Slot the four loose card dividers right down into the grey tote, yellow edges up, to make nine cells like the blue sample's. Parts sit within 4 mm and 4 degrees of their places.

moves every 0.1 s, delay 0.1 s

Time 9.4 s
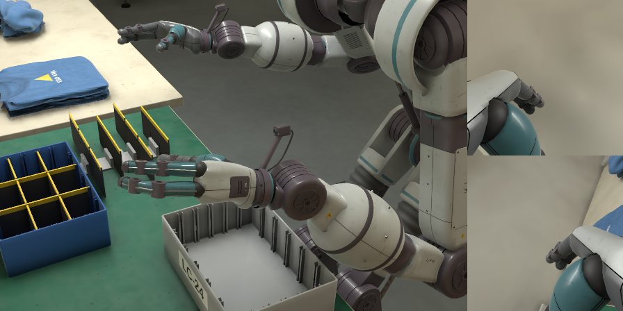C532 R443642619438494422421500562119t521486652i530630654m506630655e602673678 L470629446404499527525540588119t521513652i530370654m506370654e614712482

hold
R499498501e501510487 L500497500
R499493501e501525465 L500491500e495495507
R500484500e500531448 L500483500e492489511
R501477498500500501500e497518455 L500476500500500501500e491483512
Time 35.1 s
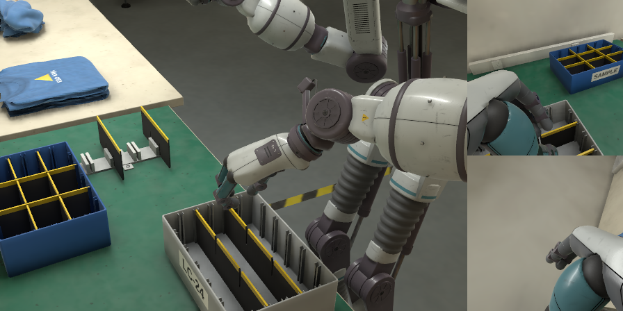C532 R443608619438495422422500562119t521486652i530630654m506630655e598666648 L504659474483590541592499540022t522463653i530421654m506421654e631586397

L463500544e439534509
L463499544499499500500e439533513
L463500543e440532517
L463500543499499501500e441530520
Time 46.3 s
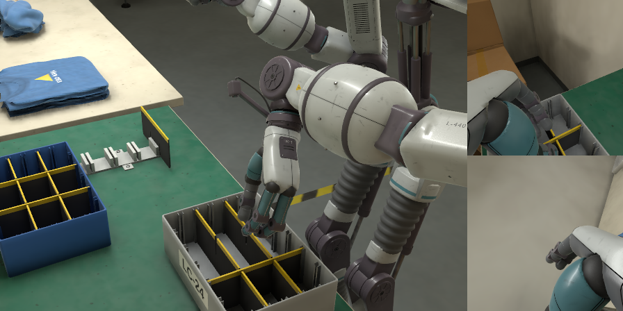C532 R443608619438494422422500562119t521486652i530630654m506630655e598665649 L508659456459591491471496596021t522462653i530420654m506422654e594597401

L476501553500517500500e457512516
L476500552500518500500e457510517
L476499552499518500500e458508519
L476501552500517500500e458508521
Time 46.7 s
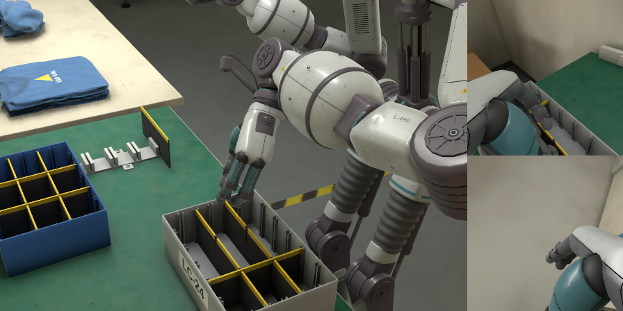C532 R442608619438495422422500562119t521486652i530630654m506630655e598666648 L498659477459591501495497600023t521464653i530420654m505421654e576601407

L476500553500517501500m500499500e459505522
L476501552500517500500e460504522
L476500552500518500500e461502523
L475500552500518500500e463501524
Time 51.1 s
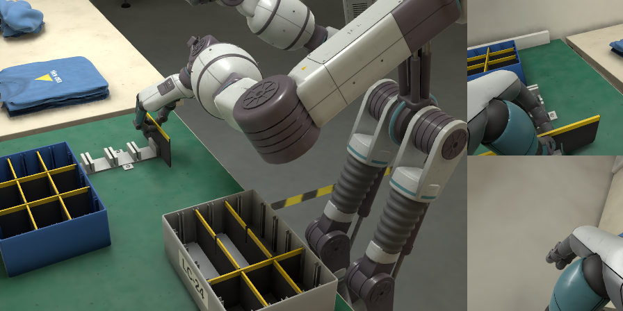C532 R443608619438495422422500562119t521486652i530630654m506630655e598665649 L451682580482592535589500546000t523451651i530432651m506432648e521617464

Le524535506
Le524534508
Le525533509
Le525532511
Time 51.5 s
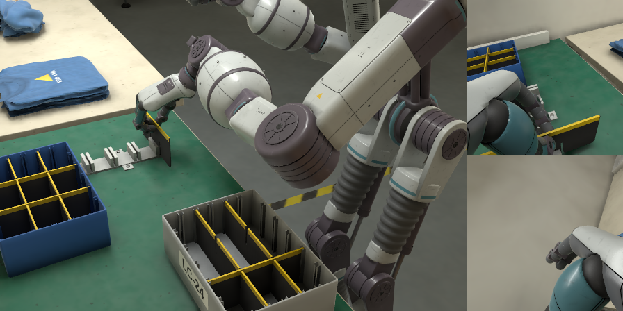C532 R443608619438495422422500562119t521486652i530630654m506630655e598665649 L451682580482592535589500546000t523451651i530432651m506432648e530631466

L500500501e525531513
Le525531515
Le526530517
Le526528518
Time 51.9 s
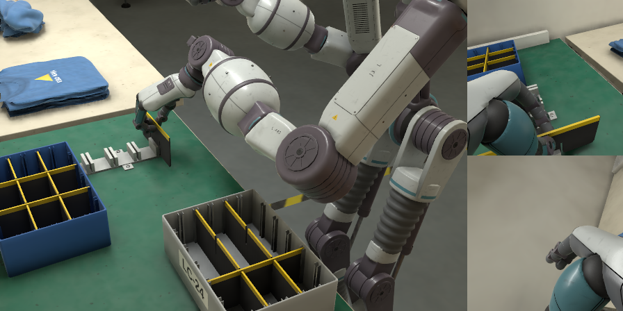C532 R442608619438495422422500562119t521486652i530630654m506630655e598665649 L451682580482592535589500546000t523451651i530432651m506432648e540643471

Le526527520
Le526526521
Le526525523
Le525523525
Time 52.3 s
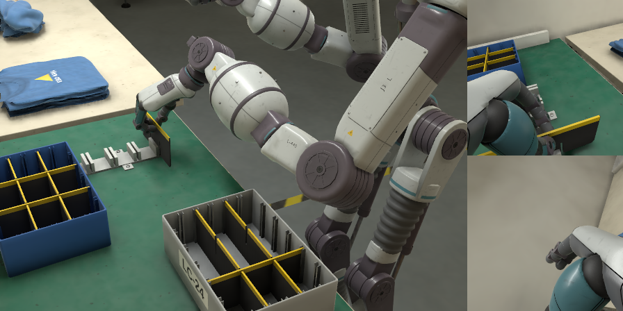C532 R443608619438495422422500562119t521486652i530630654m506630655e598665649 L451682580482592535589500546000t523451651i530432651m506432648e550654478

L501499501e523520524
L501489501e507507511
L500476501e493496502
L499460500e483490499
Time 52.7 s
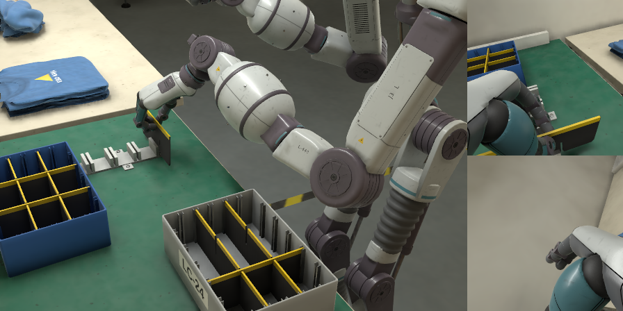C532 R443608619438494422422500562119t521486652i530630654m506630655e598666649 L452679580482592535589500546000t523451651i530432651m506432648e558661486

L500451499e481489502
L502445496500498499500e479488503
L504445490500496499500e481489503
L511462476500491499500e495496497
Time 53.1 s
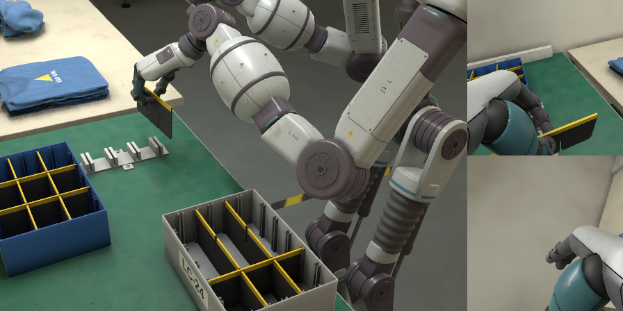C532 R442608619438494422422500562119t521486652i530630654m506630655e598666649 L452659579481592535588500548000t523451651i530432651m506433647e551657486

L518481460500485499500e510504490
L522494449500481499500e520508486
L524498447500480498500e522509486
L523500448499479498500e523508486
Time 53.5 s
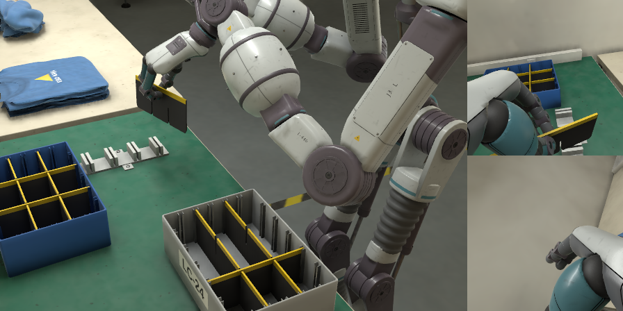C532 R443608619438495422422500562119t521486652i530630654m506630655e598665649 L459651562475591531576499565000t523451651i530432651m506433647e553658483

L523501449499479498500e522507487
L523501449499479498500e522507487
L523501449500480498500e526512496
L520500455500482498500e536523525
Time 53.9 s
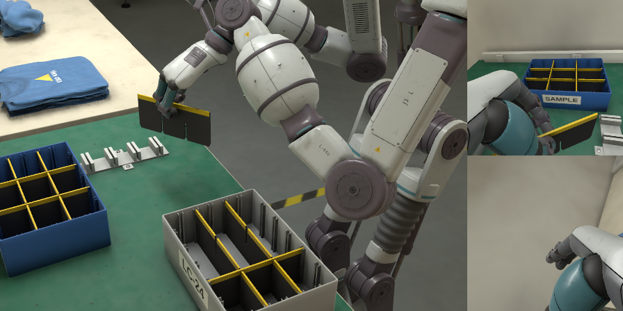C532 R442608619438495422422500562119t521486652i530630654m506630655e598665649 L468651541469592524555497584000t523451651i530432651m506433647e563661477

L517501462499485498500e542529547
L516501467499486499500e539525553
L517501463499484499500e535519550
L520501455499481499500e532515548
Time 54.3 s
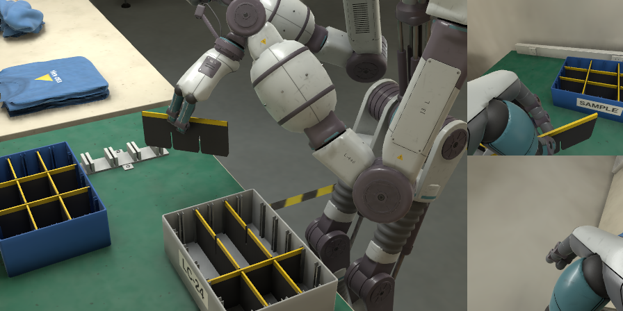C532 R443608619438495422422500562119t521486652i530630654m506630655e598665649 L475651525466592518536495593000t523451651i530432651m506433647e579671491

L522501449499479499500e528510544
L523501448498479499500e522507539
L522500448498479498500e515503533
L522501449499479498500e510502529
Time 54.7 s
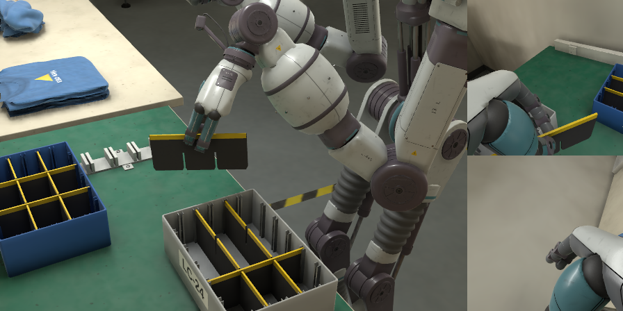C532 R443608619438495422422500562119t521486652i530630654m506630655e598665649 L484651504464593509509494599000t523451651i530432651m506433647e590676509

L521500449499479499500e505500525
L522502449499479498500e501500522
L521501449499480498500e496498517
L520502452499481498500e494498512
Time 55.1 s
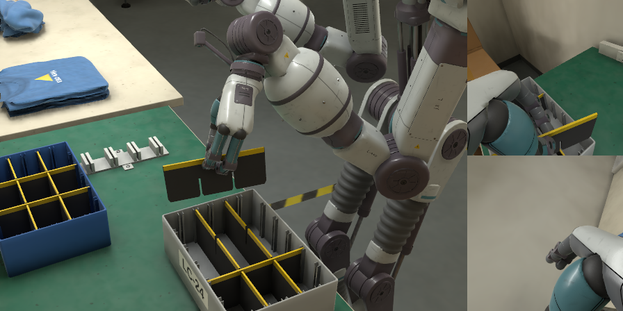C532 R443608619438495422422500562119t521486652i530630654m506630655e598665649 L493651483465594500481493598000t523451651i530432651m506433647e593676520

L516506461498484499500e498499504
L511510474498489499500e503501496
L506509486499494499500e505501494
hold
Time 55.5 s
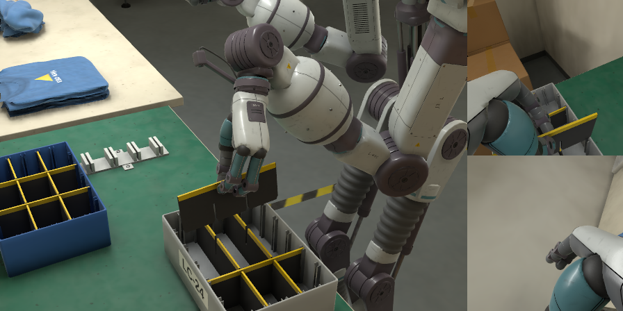C532 R442608619438495422422500562119t521486652i530630654m506630655e598666649 L499654469467594493463494593000t523451651i530432651m506433647e592676523

L500500499499499500500
hold
hold
L500503500500500501500e502501498
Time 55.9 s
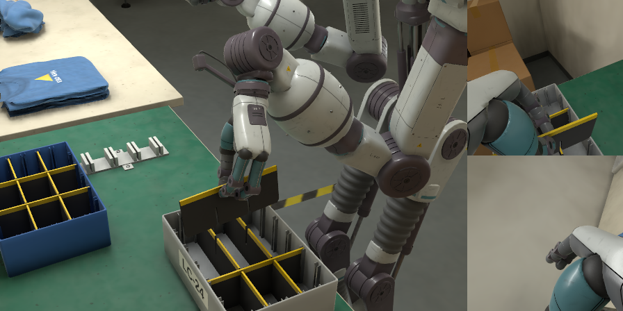C532 R442608619438495422422500562119t521486652i530630654m506630655e598665649 L500655468467594491462495592000t523451651i530432651m506433647e593676522

L500506500501500501500e506502495
L501509499502500502500e509502493
L502507499502500502500e510501492
L502512500e513502488
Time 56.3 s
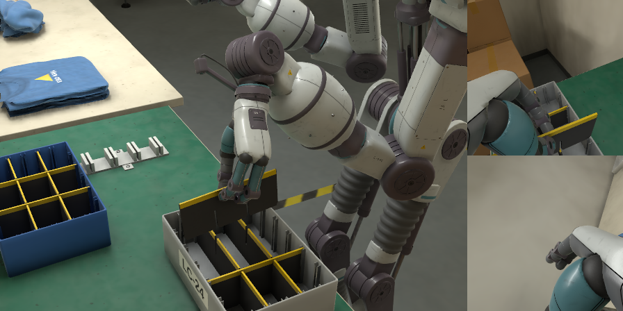C532 R442608619438494422422500562119t521486652i530630654m506630655e598666649 L500657468465594493462493592000t523451651i530432651m506433647e594676520

L501514501e514503482
L499513500500500501500e513503482
L498508498500500502500e509502485
L500504499499500504500e513501493
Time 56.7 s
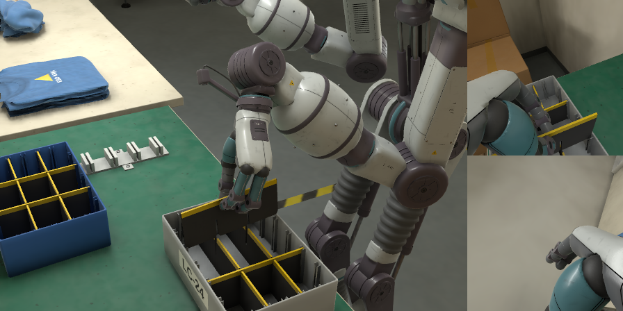C532 R443608619438495422422500562119t521486652i530630654m506630655e598666649 L500662468464593493462492592000t523451651i530432651m506433647e600677514

L504507502497500506500
L505512503497500505500
L504519503
L501525501500500501500e520501494
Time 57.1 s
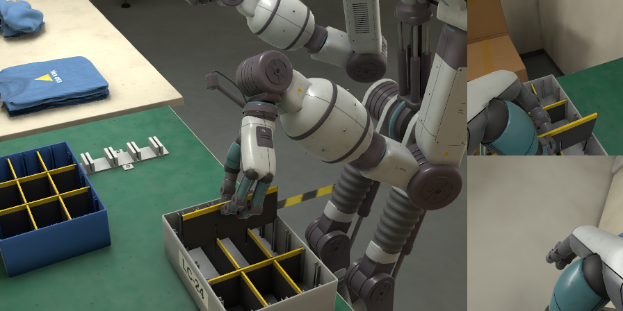C532 R443608619438495422422500562119t521486652i530630654m506630655e598665649 L501665469459591490462493592000t523451651i530432651m506433647e607678513

L500531500e522501491
L501532499e520500495
L501531501e517500503
L500523501
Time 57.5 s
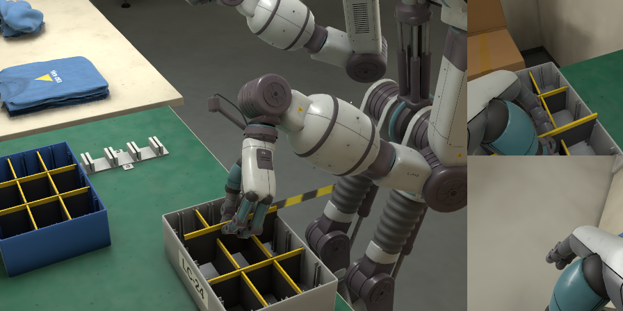C532 R442608619438495422422500562119t521486652i530630654m506630655e598665649 L501678469458590490462492592000t523451651i530432651m506433647e615678512

L500517501
L500509501
hold
hold
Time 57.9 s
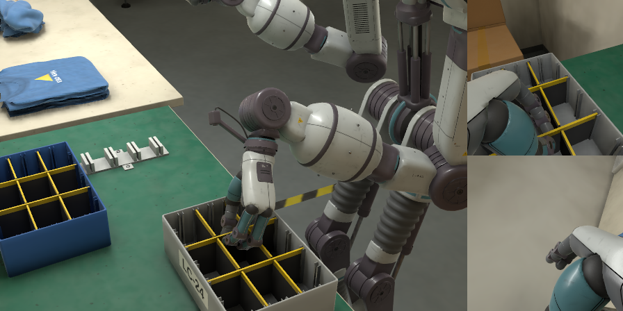C532 R443608619438495422422500562119t521486652i530630654m506630655e598666649 L501684469458590490462492592000t523451651i530432651m506433647e619678513

Lt501493498i500505498
Lt500497499i500502499m500501499
Lt500501500i499500500m500499500
Li500499500
Lt500501500
Lt500501500i500499500m500499500
Lt500502500i500498500m500498500
Lt500508500i500491501m500491502
